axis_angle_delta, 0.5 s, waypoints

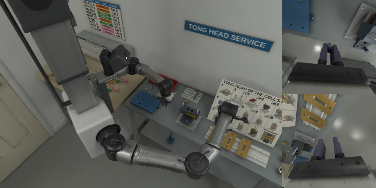R 604 -374 205, 0 0 -100, -41 -91 0, 26. L 473 -12 147, -1 0 -100, 51 -86 -1, 13. Base. Camera -13 -735 1215, 27 62 -74, 87 -48 -8

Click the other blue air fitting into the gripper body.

right position: 0.0 0.0 0.0; rotation: 0.45 0.89 -0.09 0.1
left position: 4.0 -11.5 -2.6; rotation: -0.12 -0.09 -0.99 4.1; gripper: 0.0
base: 0.0 0.0 0.0
